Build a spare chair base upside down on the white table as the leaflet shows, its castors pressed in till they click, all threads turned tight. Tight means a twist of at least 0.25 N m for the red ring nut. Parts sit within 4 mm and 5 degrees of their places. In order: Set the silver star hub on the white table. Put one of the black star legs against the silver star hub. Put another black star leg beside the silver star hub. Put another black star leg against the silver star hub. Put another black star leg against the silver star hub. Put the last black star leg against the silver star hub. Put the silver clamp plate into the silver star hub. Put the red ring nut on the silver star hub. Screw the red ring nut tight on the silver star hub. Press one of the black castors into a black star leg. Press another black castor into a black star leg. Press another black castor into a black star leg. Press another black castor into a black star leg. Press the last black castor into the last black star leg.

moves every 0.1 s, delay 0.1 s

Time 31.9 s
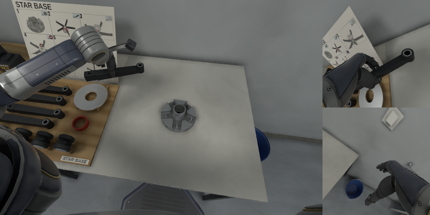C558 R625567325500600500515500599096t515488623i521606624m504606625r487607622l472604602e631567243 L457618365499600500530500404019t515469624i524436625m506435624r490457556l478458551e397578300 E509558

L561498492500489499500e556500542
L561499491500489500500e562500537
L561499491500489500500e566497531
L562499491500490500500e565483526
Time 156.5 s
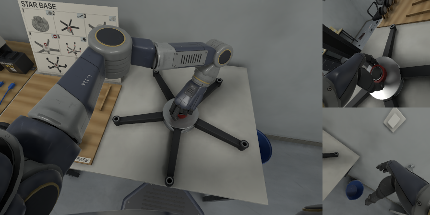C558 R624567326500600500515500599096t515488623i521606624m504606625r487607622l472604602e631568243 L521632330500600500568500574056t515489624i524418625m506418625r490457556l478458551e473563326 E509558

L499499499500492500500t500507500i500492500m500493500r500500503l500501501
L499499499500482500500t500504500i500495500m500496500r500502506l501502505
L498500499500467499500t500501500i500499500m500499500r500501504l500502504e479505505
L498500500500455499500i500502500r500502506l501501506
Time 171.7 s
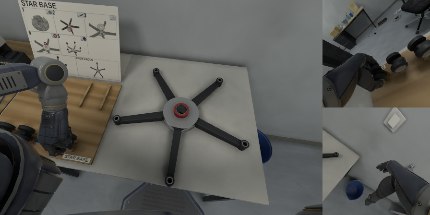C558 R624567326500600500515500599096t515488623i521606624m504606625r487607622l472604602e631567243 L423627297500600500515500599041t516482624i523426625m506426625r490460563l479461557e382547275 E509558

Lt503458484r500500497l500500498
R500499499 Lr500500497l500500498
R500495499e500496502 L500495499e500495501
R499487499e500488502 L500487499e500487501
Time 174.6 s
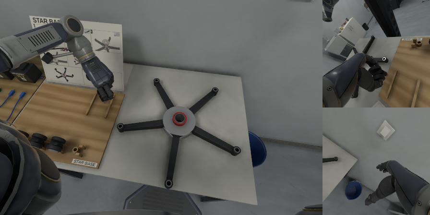C558 R625567325500600500515500599096t515488623i521606624m504606625r487607622l472604602e631567243 L447627348500600499428500569041t514482624i523426625m505426625r490457556l478459551e397558304 E509558

L533499534501469500500e511502510
L535499532501469500500e511502510
L537499531501469500500e511500509
L539500529501469499500e512497511
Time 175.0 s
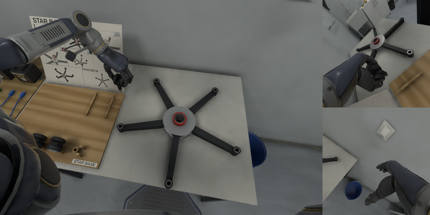C558 R624567325500600500515500599096t515488623i521606624m504606625r487607622l472604602e631567243 L461628364499600499404499528041t513482624i523426625m505426625r490457556l478459551e402560309 E509558

L540501529502468500500
L540502528502469500500
L539503527501475500500
L535506526501481500500e530495518
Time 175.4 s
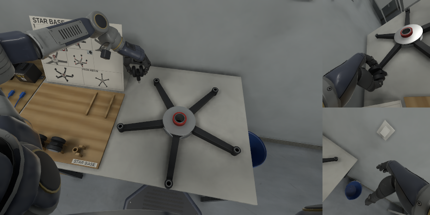C558 R624566325500600500515500599096t515488623i521606624m504606625r487607622l472604602e631567243 L478628378499600499402499481041t513482624i523426625m505426625r490457556l478459551e409558315 E509558

R499500499 L529509523501487500500
L522511518501492500500
L513513512501495500500
L506513507
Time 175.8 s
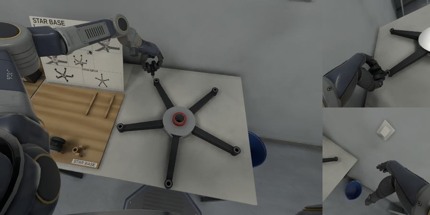C558 R624567325500600500515500599096t515488623i521606624m504606625r487607622l472604602e631567243 L492633388499600499408499460041t513482624i523426625m505426625r490457556l478459551e421558322 E509558

L502508502t505458485
hold
L499499499501500499500
hold
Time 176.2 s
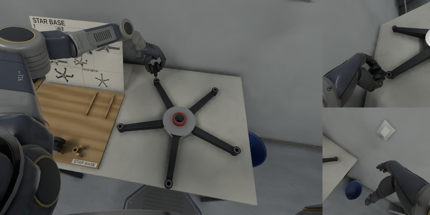C558 R624567325500600500515500599096t515488623i521606624m504606625r487607622l472604602e631567243 L494637390499600499409499459041t514482624i523426625m505426625r490457556l478459551e425561323 E509558

hold
L500501498500499500500
L500505497500498500500
L500508497
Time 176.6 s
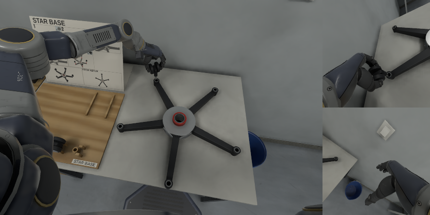C558 R624567325500600500515500599096t515488623i521606624m504606625r487607622l472604602e631567243 L494637390500600500409500458041t514482624i523426625m505426625r490457556l478459551e424562323 E509558

L499510498
L499511499
L499511499
L499509499e505504502
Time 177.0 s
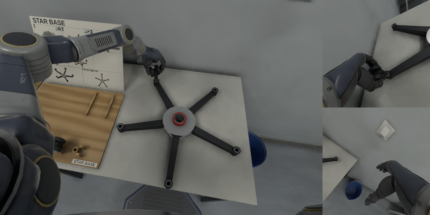C558 R624567325500600500515500599096t515488623i521606624m504606625r487607622l472604602e631567243 L494642390500600500410500457041t514482624i523426625m505426625r490457556l478459551e424565323 E509558

L499507499
L499507499
L499508499
L499510499
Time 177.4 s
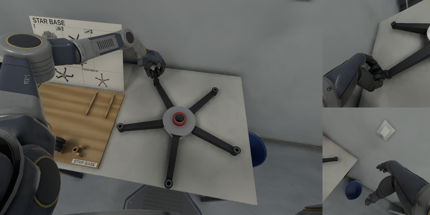C558 R624566325500600500515500599096t515488623i521606624m504606625r487607622l472604602e631567243 L494644390500600500410500457041t514482624i523426625m505426625r490457556l478459551e425566324 E509558

L499511499
L499511498
hold
hold
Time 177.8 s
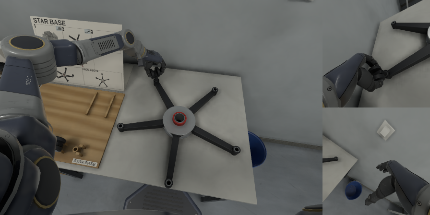C558 R624567326500600500515500599096t515488623i521606624m504606625r487607622l472604602e631567244 L494645391500600500410500457041t514482624i523427625m505426625r490457556l478459551e426567325 E509558

L498505498
L498500498
L498498498
L499496498
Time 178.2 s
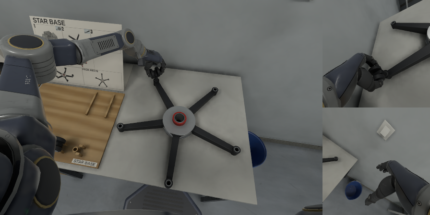C558 R624567326500600500515500599096t515488623i521606624m504606625r487607622l472604602e631567244 L494644390500600500410500457041t514482624i523426625m505426625r490457556l478459551e425566324 E509558

hold
hold
hold
L499497499
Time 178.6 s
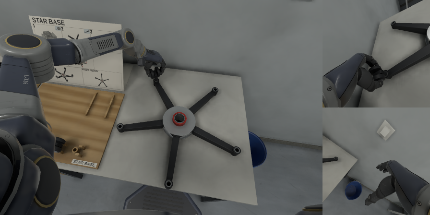C558 R624566325500600500515500599096t515488623i521606624m504606625r487607622l472604602e631567243 L494644389500600500410500457041t514482624i523426625m505426625r490457556l478459551e425566323 E509558

hold
Le500505499
Le498515497
Le497519496
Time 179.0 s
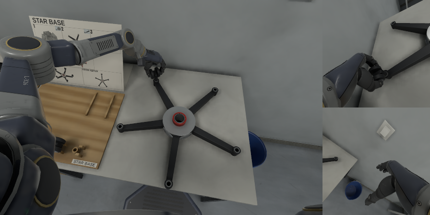C558 R624567325500600500515500599096t515488623i521606624m504606625r487607622l472604602e631567243 L494644389500600500410500457041t514482624i523426625m505426625r490457556l478459551e425567323 E509558

Le499521496
Le500522495
Le501521495
hold
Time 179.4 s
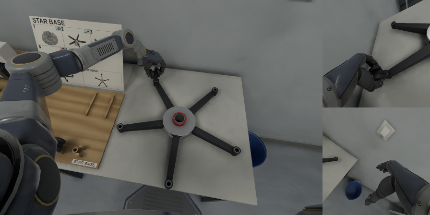C558 R624567325500600500515500599096t515488623i521606624m504606625r487607622l472604602e631567243 L494644389500600500410500457041t514482624i523426625m505426625r490457556l478459551e423576321 E509558

Le502506499
hold
hold
L499499499
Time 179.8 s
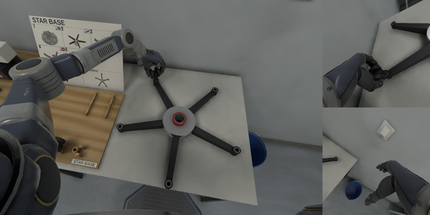C558 R624566325500600500515500599096t515488623i521606624m504606625r487607622l472604602e631567243 L494644390500600500410500457041t514482624i523426625m505426625r490457556l478459551e423580320 E509558

hold
hold
hold
L499499499
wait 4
Lt502475494i499513497m500513496
Lt500498500i500501500m500501500
Lt500501500i500499500m500499500
Lt500502500i500497500m500497500
Lt500503500i500496500m500497500
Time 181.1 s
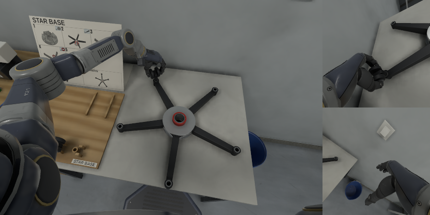C558 R624566325500600500515500599096t515488623i521606624m504606625r487607622l472604602e631567243 L494644390500600500410500457045t514485625i523425626m505424626r490457556l478459551e423580320 E509558

Lt500507500i500493500m500493500r500501502l500501502
Lt500512500i500488500m500488500r500502504l500501503
Lt501508500i500492500m501491500r500503505
Lt501504500r500501506l501501505
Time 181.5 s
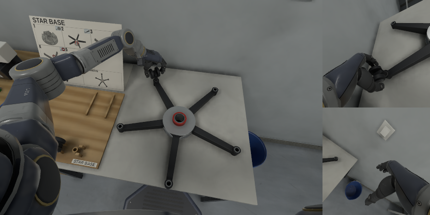C558 R624566325500600500515500599096t515488623i521606624m504606625r487607622l472604602e631567243 L494644390500600500410500457064t514493625i523415626m505415626r490458559l478460553e423580320 E509558

Lt501499500
L499495499r500500504l500500503
L500484499l500500502
L499474498r500500502l500500502
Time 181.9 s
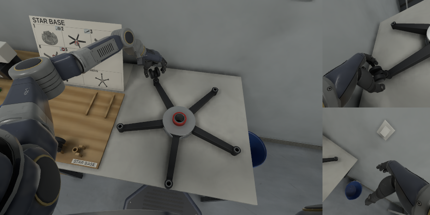C558 R624566325500600500515500599096t515488623i521606624m504606625r487607622l472604602e631567243 L494643390500600500410500457066t515494625i523413626m506412626r490459564l478460558e423579320 E509558

L496467497r500500501
L486465494500498500500r500500501e483480496
L468468489500494500500e469479488
L453475485500489500500
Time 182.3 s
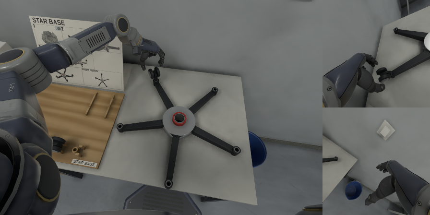C558 R624567325500600500515500599096t515488623i521606624m504606625r487607622l472604602e631567243 L487627387500600500412500453066t515494625i523413626m506412626r490459566l478461559e414570317 E509558

L443484484500485500500
L439491482499482500500e457489464
L440495478499481500500e460489460
L443497473500481500500e463491455
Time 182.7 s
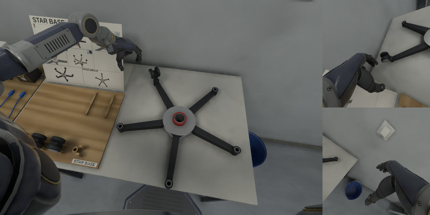C558 R624566325500600500515500599096t515488623i521606624m504606625r487607622l472604602e631567243 L465622380500600500425500434066t515494625i523413626m506412626r490459566l478461559e399566306 E509558

L447500466500481500500e466490450
L451501460499481500500e472489449
L456502457499482500500e477490447
L461504458500485500500e483491448
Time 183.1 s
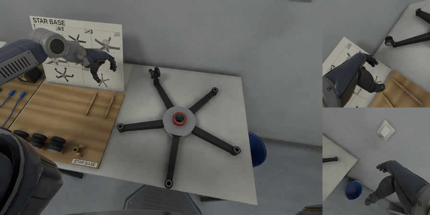C558 R624567325500600500515500599096t515488623i521606624m504606625r487607622l472604602e631568243 L442623365500600500447500415066t515494625i523413626m506412626r490459566l478461559e384562283 E509558

L466507463500489500500
L473509471499493500500
L481512481499497500500
L488511489
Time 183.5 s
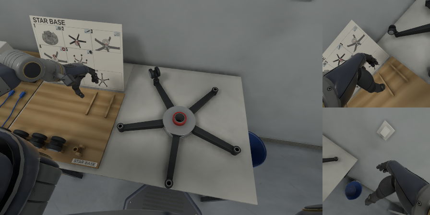C558 R624566326500600500515500599096t515488623i521606624m504606625r487607622l472604602e632567244 L429626350500600500460500408066t515494625i523413626m506412626r490459566l478461559e378560262 E509558

L494506496
hold
hold
hold
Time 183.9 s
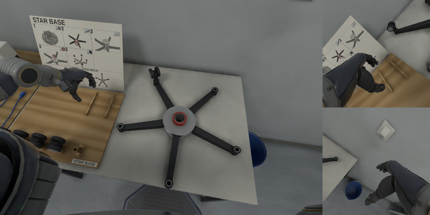C558 R624566326500600500515500599096t515488623i521606624m504606625r487607622l472604602e631567244 L426628349500600500460500408066t515494625i523413626m506412626r490459566l478461559e378562258 E509558

L500499499 B497499504
B488497517
B475494534
B464491549
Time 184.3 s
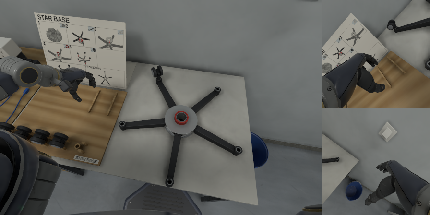C558 R624567325500600499515501599096t515488623i521606624m504606625r487607622l472604602e631567241 L426628348500600499460499408066t515494625i523413626m506412626r490459566l478461559e378562259 E509558

B459490556
B459490556
B465491548
B476494534
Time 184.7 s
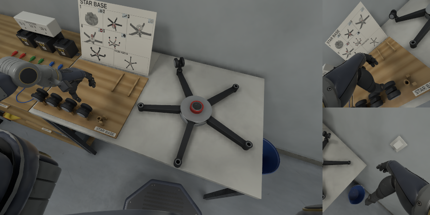C557 R625566326501600500515500599096t515488623i521606624m504606625r487607622l472604602e632567244 L426628349500600500460500408066t515494625i523413626m506412626r490459566l478461559e379562263 E509558

B490497515
hold
hold
hold
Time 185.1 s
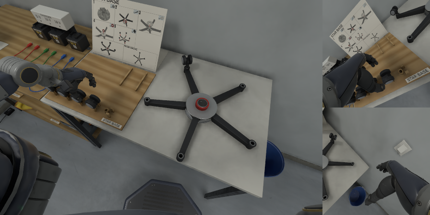C558 R624566326500600500515500599096t515488623i521606624m504606625r487607622l472604602e631567244 L426628349500600500460500408066t515494625i523413626m506412626r490459566l478461559e378562258 E509558

hold
hold
hold
hold
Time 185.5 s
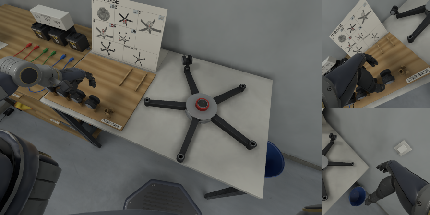C558 R624566326500600500515500599096t515488623i521606624m504606625r487607622l472604602e632567244 L426628349500600500460500408066t515494625i523413626m506412626r490459566l478461559e378562258 E509558

hold
hold
L499505498
L499511498
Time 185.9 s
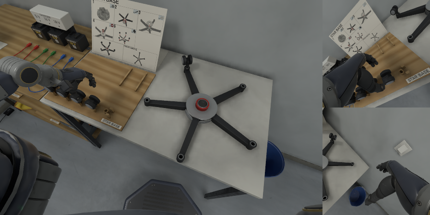C558 R624566326500600500515500599096t515488623i521606624m504606625r487607622l472604602e631567243 L426628349500600500460500408066t515494625i523413626m506412626r490459566l478461559e378562258 E509558

L499515498500499500500
L498518498
L499520498
L499518499
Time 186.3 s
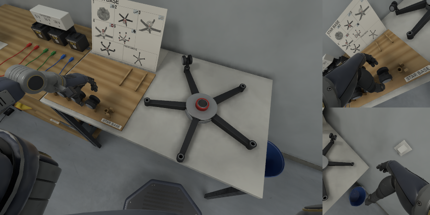C558 R624566326500600500515500599096t515488623i521606624m504606625r487607622l472604602e631567244 L426636348500600499461499408066t515494625i523413626m506412626r490459566l478461559e378566258 E509558

L500516499e501507503
L500513499e501505503
L500511499e501506502
L499508499e501505501
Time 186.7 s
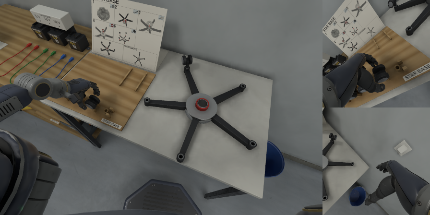C558 R624566326500600500515500599096t515488623i521606624m504606625r487607622l472604602e631567244 L426643348500600500461500408066t515494625i523413626m506412626r490459566l478461559e379570258 E509558

L500504499
hold
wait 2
Lt500493500i500508500m500508500
Lt500489500i500511500m500512500
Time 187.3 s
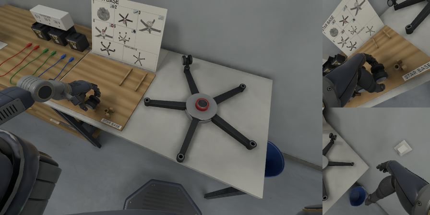C558 R624566326500600500515500599096t515488623i521606624m504606625r487607622l472604602e631567244 L426645348500600500461500408066t515494625i523413626m506412626r490459566l478461559e379572259 E509558

Lt500489500i500511500m500512500
Lt500490500i500512500m500513500
Lt500490500i500512500m500513500
Lt500494499i500503499m500504498
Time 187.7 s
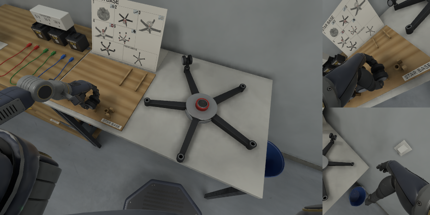C558 R624566326500600500515500599096t515488623i521606624m504606625r487607622l472604602e631567244 L426645348500600500461500408045t515484625i523424626m506425626r490459566l478461559e379572259 E509558

Lt502476494i499509497m499509495r500500497l501500498
Lt504460487i498515495m499516492
Lt504458485i498519495m499519493r500500497l501500497
Lt504458485i498523494m499522492r500500497
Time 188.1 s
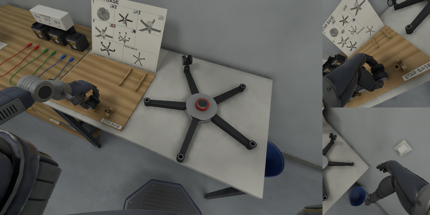C558 R624566326500600500515500599096t515488623i521606624m504606625r487607622l472604602e631567243 L426645348500600500461500408042t515482624i524425625m506426625r490459564l479460558e379572258 E509558

Lm499523492r500500497l500500498
Lr500500497l500500498
Lt504458484m500522492r500500497l500500498
L500494499
